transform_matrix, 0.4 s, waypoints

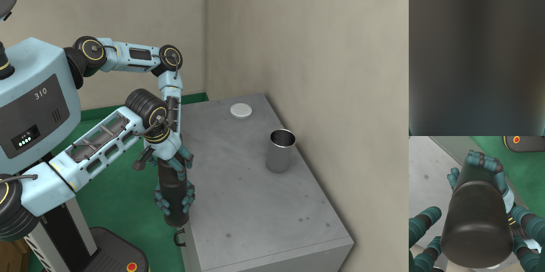R 441 122 260, 1 24 -97, -100 2 0, 72, tips 19 -45 131, 19 43 131, -19 44 131, -19 -43 131. L 466 94 122, 65 -76 -1, -76 -65 0, 32, tips 19 24 129, 19 -24 129, -19 -25 129, -19 25 129. Camera 819 -330 913, -38 62 -69, 85 52 0
right matrix: -0.022 -1.000 0.010 0.441 -0.969 0.024 0.245 0.122 -0.245 -0.005 -0.969 0.260; gripper: 0.072; thumb: 0.019 -0.045 0.131; index: 0.019 0.043 0.131; middle: -0.019 0.044 0.131; ring: -0.019 -0.043 0.131
left matrix: 0.007 -0.762 0.647 0.466 -0.003 -0.647 -0.762 0.094 1.000 0.003 -0.007 0.122; gripper: 0.032; thumb: 0.019 0.024 0.129; index: 0.019 -0.024 0.129; middle: -0.019 -0.025 0.129; ring: -0.019 0.025 0.129

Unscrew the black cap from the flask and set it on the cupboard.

right matrix: -0.017 -1.000 0.012 0.441 -0.844 0.021 0.535 0.122 -0.536 -0.001 -0.844 0.260; gripper: 0.076; thumb: 0.019 -0.046 0.131; index: 0.019 0.047 0.131; middle: -0.019 0.047 0.131; ring: -0.019 -0.047 0.131
left matrix: 0.010 -0.762 0.647 0.466 -0.008 -0.648 -0.762 0.095 1.000 0.003 -0.013 0.123; gripper: 0.017; thumb: 0.019 0.003 0.122; index: 0.019 0.010 0.113; middle: -0.019 0.009 0.113; ring: -0.019 -0.010 0.113
